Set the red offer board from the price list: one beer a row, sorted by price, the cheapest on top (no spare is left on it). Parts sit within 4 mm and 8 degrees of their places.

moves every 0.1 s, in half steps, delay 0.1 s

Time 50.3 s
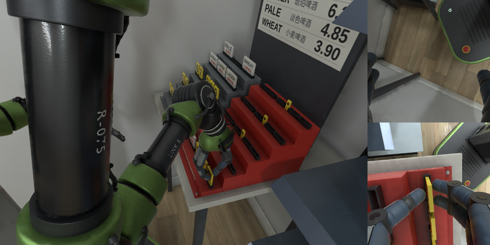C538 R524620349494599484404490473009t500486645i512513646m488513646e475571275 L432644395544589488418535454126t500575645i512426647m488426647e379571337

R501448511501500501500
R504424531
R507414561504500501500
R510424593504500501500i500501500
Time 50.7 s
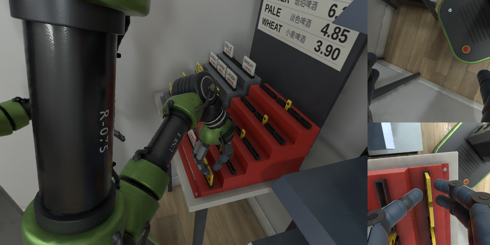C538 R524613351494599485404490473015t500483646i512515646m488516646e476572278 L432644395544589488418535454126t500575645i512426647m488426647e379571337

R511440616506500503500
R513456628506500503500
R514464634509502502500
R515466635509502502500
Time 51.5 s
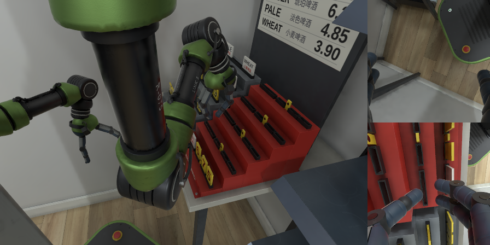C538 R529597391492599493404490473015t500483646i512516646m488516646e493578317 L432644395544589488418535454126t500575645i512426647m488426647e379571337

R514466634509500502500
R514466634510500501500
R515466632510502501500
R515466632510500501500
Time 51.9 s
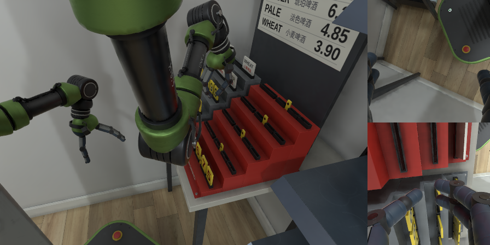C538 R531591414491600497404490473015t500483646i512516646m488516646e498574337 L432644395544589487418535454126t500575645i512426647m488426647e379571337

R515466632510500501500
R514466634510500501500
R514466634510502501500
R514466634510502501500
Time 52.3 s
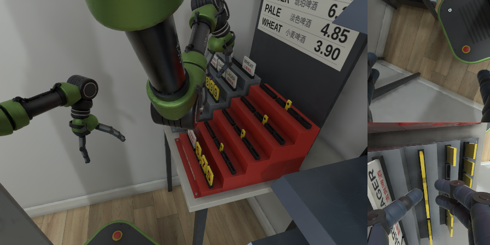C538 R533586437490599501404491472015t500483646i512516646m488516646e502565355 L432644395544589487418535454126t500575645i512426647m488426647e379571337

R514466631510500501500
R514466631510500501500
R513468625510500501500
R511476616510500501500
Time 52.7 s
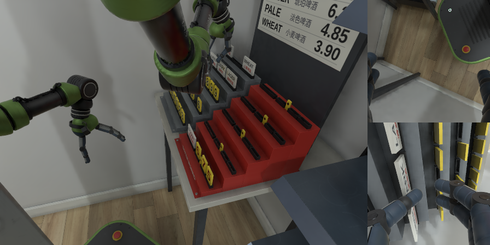C538 R536581460489599506404491472015t500483646i512516646m488516646e506552372 L432644395544589487418535454126t500575645i512426647m488426647e379571337

R509488594510500501500
R507508563
R505520537
R504520514
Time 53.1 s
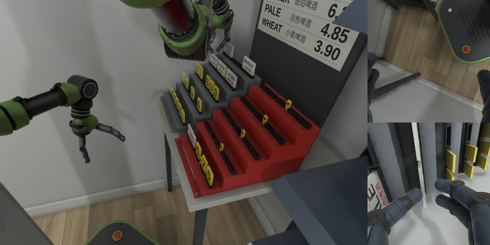C538 R537579478488599510404491472015t500483646i512516646m488516646e508537385 L432644395544589487418535454126t500575645i512426647m488426647e379571337

hold
hold
hold
hold
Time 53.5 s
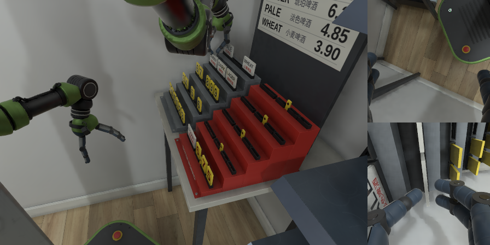C538 R537581480488599511404492472015t500483646i512516646m488516646e508537385 L432644395544589487418535454126t500575645i512426647m488426647e379571337

hold
hold
R500498494
hold
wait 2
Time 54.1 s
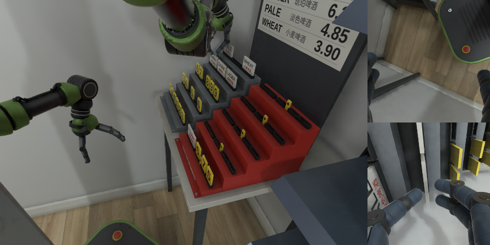C538 R537581479488599511404492472015t500483646i512516646m488516646e508537385 L432644395544589487418535454126t500575645i512426647m488426647e379571337

R500516497
R500534497
R501542496t500504498i500497499m500497499
R503536497t500502500i500498500m500498500
R503522497t500505498i500496499m500496499
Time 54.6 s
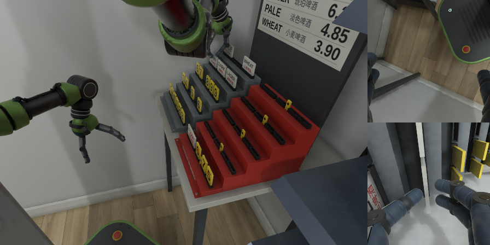C538 R537585479488599511404492472014t500484645i512516646m488516646e508538384 L432644395544589487418535454126t500575645i512426647m488426647e379571337

Rt500509497i500493498m500493498
Rt500499500i500501500m500501500
Rt500500502i500499501m500499501
Rt500495502i500498501m500503501
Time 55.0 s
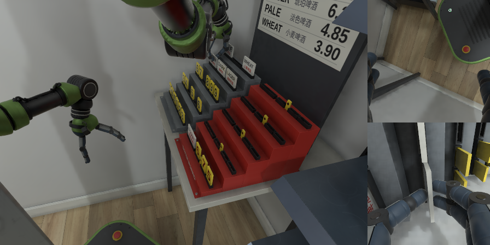C538 R538588479488599511404492472003t500490643i512511645m488511645e508538384 L432644395544589487418535454126t500575645i512426647m488426647e379571337

Ri500497501m500502501
Ri500496500
Ri500495500
Ri500495500
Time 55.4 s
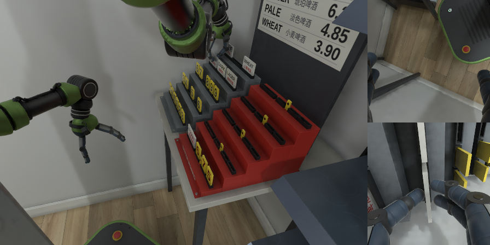C538 R538588479488599511404492472009t500486645i512510647m488514647e508538384 L432644395544589487418535454126t500575645i512426647m488426647e379571337

Ri500500499m500499500
Rt500506498i500497498m500495498
Rt500512495i500493496m500490496
Rt500515494i500490496m500489496
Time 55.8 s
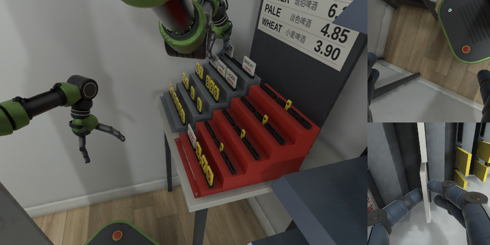C538 R538588479488599511404492472004t500487645i512507646m488511646e508538384 L432644395544589487418535454126t500575645i512426647m488426647e379571337

R500496497t500511495i500489495
R500478497i500488495
R500456497
R500422497
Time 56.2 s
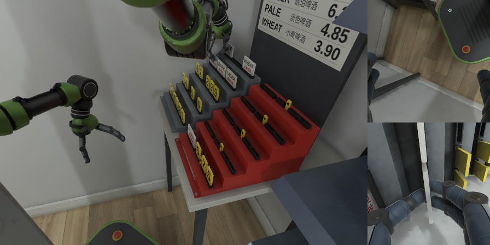C538 R538587479488599511404492472000t500490644i512507646m488507644e508538384 L432644395544589487418535454126t500575645i512426647m488426647e379571337

R500400492
R496394469
R493410439
R490452407
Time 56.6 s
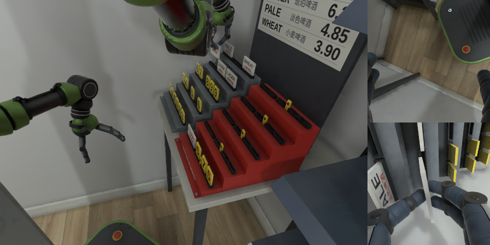C538 R538573478489599512404492472000t500490644i512506646m488508645e508537385 L432644395544589487418535454126t500575645i512426647m488426647e379571337

R487494386499500501500
R485528373t500510496m500493497
R484544369
R484550369
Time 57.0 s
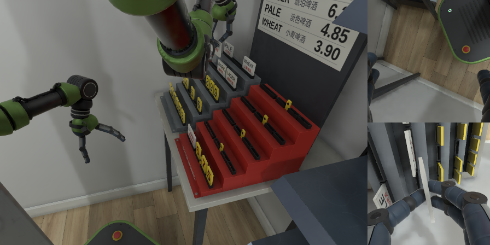C538 R536569462488599512404492472000t500490644i512506646m488508645e507550375 L432644395544589487418535454126t500575645i512426647m488426647e379571337

R482552371
R484550372497500503500
R484550372
R485550370
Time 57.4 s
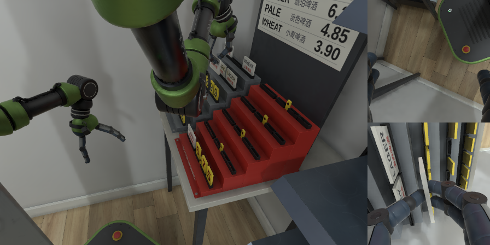C538 R533577441488599512404492472000t500489644i512506646m488508645e503564357 L432644395544589487418535454126t500575645i512426647m488426647e379571337

R484550372
R485550373
R484550375499500501500
R484550375
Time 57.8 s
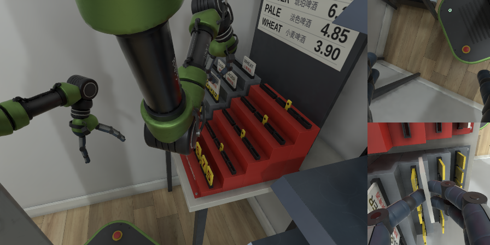C538 R531585420487599511404491472000t500489644i512506646m488508645e499574338 L432644395544589487418535454126t500575645i512426647m488426647e379571337

R486554382
R488560403
R491566427
R494562456
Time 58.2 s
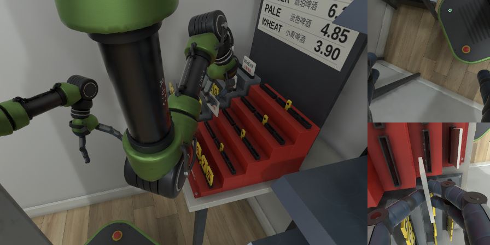C538 R529595400487598511404490472000t500489644i512506646m488508645e493578317 L432644395544589487418535454126t500575645i512426647m488426647e379571337

R496554478
R497534492
hold
hold
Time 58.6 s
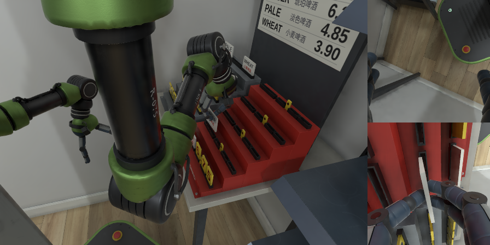C538 R528604395486598511404490472000t500489644i512506646m488508645e490579309 L432644395544589487418535454126t500575645i512426647m488426647e379571337

Rt500509496m500492496
hold
hold
hold
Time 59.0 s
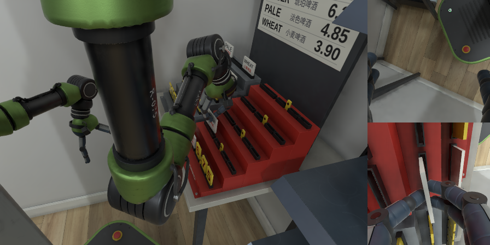C538 R528605395487599511404490472000t500489644i512505646m488507644e490579308 L432644395544589487418535454126t500575645i512426647m488426647e379571337

hold
R500500500
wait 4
R499502499500506500500
R497508497497514500500
R497512497
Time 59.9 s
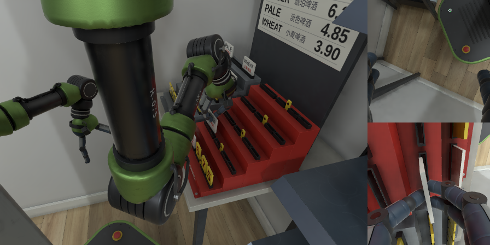C538 R528605395487599511404490473000t500489644i512505646m488507644e490579308 L432644395544589487418535454126t500575645i512426647m488426647e379571337

R497514497
R499514499
R499514499
R499514499
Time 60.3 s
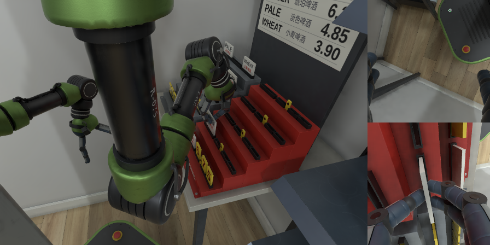C538 R528607395487599510403490478000t500489644i512505646m488507644e490579308 L432644395544589487418535454126t500575645i512426647m488426647e379571337

R499512499
hold
hold
hold
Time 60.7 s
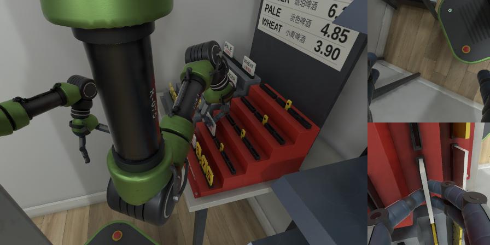C538 R528609395487599510403490478000t500489644i512505646m488507644e490579308 L432644395544589487418535454126t500575645i512426647m488426647e379571337

Rt500509497
Rt500504499i500495498m500496499
Rt500499500i500501500m500501500
Rt500499500i500502500m500502500
Rt500499500
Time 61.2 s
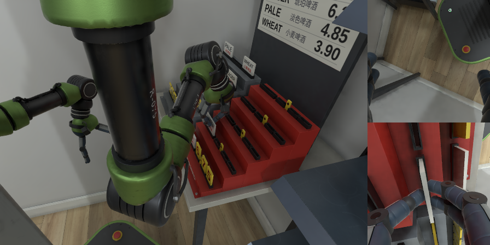C538 R528609395487599510403490478001t500488644i512506646m488508645e490579308 L432644395544589487418535454126t500575645i512426647m488426647e379571337

hold
hold
R500488500t500497499i500502500m500502500
R500468500
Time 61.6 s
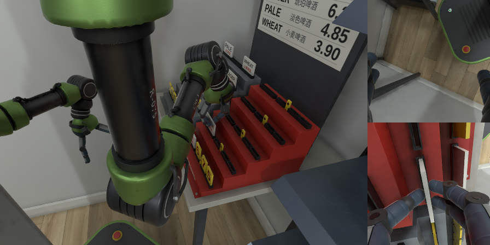C538 R528609395487599510403490478004t500487644i512508646m488509645e490579308 L432644395544589487418535454126t500575645i512426647m488426647e379571337

R494448519499500499500i500503500
R487436547494498497500t500499501i500506500m500503501
R477448582490496496500i500506501m500504502
R470468608486494495500t500499502
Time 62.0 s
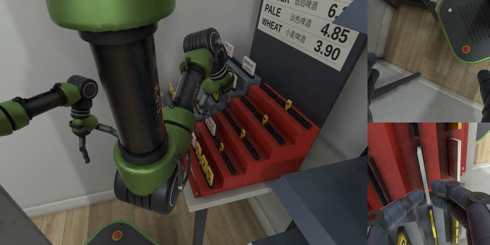C538 R526601399488599509403490478010t500484644i512512646m488512645e491579313 L432644395544589488418535454126t500575645i512426647m488426647e379571337

R466490615486492495500t500499501m500503501
R469498609487492494500
R474506585491494495500i500501500
R482514559494496497500
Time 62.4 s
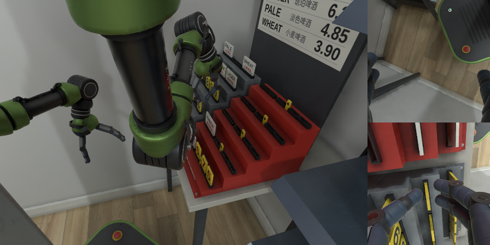C538 R521599417491600500404491475014t500483645i512515647m488515646e495576332 L432644395544589487418534454126t500575645i512426647m488426647e379571337

R489518530
R496512513
hold
hold
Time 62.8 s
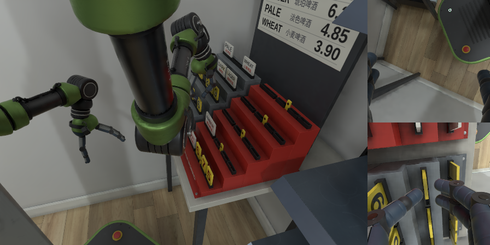C538 R520602423492600498404491474015t500483645i512516647m488516646e495573339 L432644395544589487418535454126t500575645i512426647m488426647e379571337

hold
R499518499
R500534497
R500544497t500504499i500497499m500497499
R503538497t500502500i500498500m500498500
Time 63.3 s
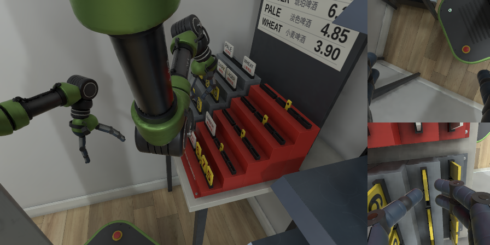C538 R520604423492600498404491474015t500483645i512516647m488516646e495574339 L432644395544589487418535454126t500575645i512426647m488426647e379571337

R501524499t500505498i500496499m500496499
Rt500499500i500501500m500501500
Ri500501500m500501500
Rt500501502i500497501m500497501
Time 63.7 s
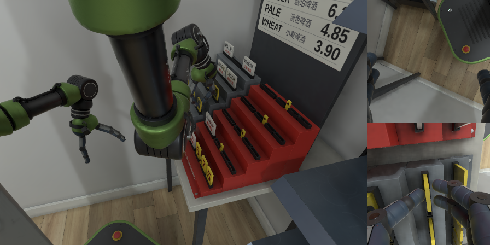C538 R520609423492600498404491474009t500487644i512513646m488513646e495574337 L432644395544589487418535454126t500575645i512426647m488426647e379571337

Rt500503501
Rt500504500i500495500
Rt500506500i500494500m500495500
Rt500505500i500494500m500494500
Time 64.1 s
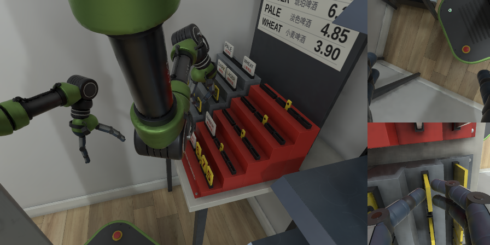C538 R520609423492600498404491474005t500488646i512511647m488511647e495574337 L432644395544589487418535454126t500575645i512426647m488426647e379571337

Rt500501500i500497500
Rt500505497i500496497m500496497
Rt500511494i500492495m500492495
R500496497t500516491i500489494m500490494
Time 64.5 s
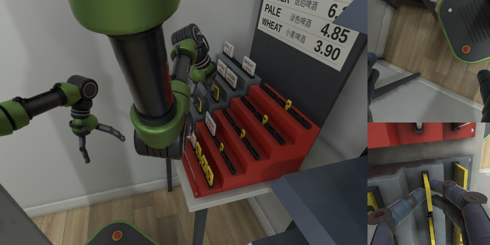C538 R520609423492600498404492474001t500489646i512508647m488508647e495574337 L432644395544589487418535454126t500575645i512426647m488426647e379571337

R500478497
R503456494t500514493
R506432478t500513494
R512418454
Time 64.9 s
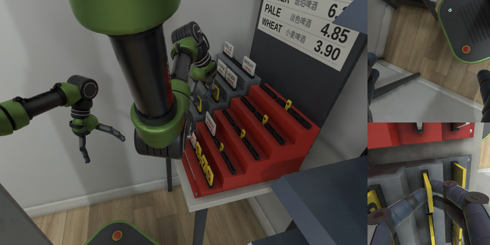C538 R520607423492600498404492474000t500491644i512508646m488508646e495574338 L432644395544589487418535454126t500575645i512426647m488426647e379571337

R520422421
R527436395
R531446380499500501500
R532452372
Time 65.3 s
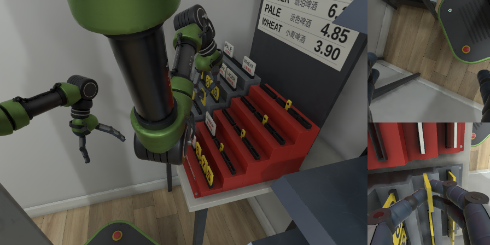C538 R524593411492600498404492474000t500491644i512508646m488508646e495576330 L432644395544589487418535454126t500575645i512426647m488426647e379571337

R533460371
R533474371
R531508380497500503500
R527542395
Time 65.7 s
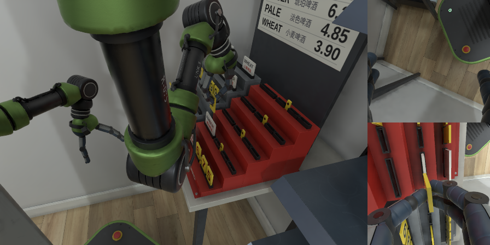C538 R529587392491600498404491474000t500491644i512508646m488508646e494578320 L432644395544589487418535454126t500575645i512426647m488426647e379571337

R518572427
R509584460
R502578483
R500562494
